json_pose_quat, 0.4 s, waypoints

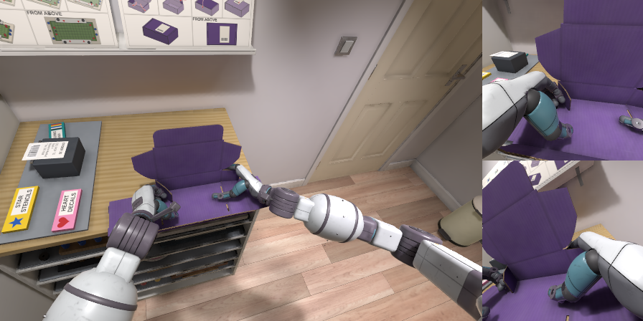R 778 -31 904, 41 78 -48, 91 -34 23, 73, tips 29 13 153, 30 104 154, 6 110 155. L 755 158 923, 14 -51 -85, -98 -19 -4, 57, tips 21 -19 153, 29 -95 154, 6 -97 154. Base. Camera 330 243 1630, 52 -42 -74, -50 -86 14
{"right": {"position": [0.778, -0.031, 0.904], "rotation": [0.203, -0.672, -0.539, -0.466], "gripper": 0.073, "thumb": [0.029, 0.013, 0.153], "index": [0.030, 0.104, 0.154], "middle": [0.006, 0.110, 0.155]}, "left": {"position": [0.755, 0.158, 0.923], "rotation": [0.156, 0.739, -0.615, 0.224], "gripper": 0.057, "thumb": [0.021, -0.019, 0.153], "index": [0.029, -0.095, 0.154], "middle": [0.006, -0.097, 0.154]}, "base": [0.000, 0.000, 0.000]}

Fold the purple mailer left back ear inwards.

{"right": {"position": [0.779, -0.029, 0.891], "rotation": [0.205, -0.671, -0.534, -0.471], "gripper": 0.077, "thumb": [0.021, 0.010, 0.153], "index": [0.030, 0.105, 0.154]}, "left": {"position": [0.770, 0.128, 0.916], "rotation": [0.080, 0.770, -0.571, 0.272], "thumb": [0.022, -0.019, 0.153], "index": [0.031, -0.096, 0.155], "middle": [0.006, -0.098, 0.154]}}
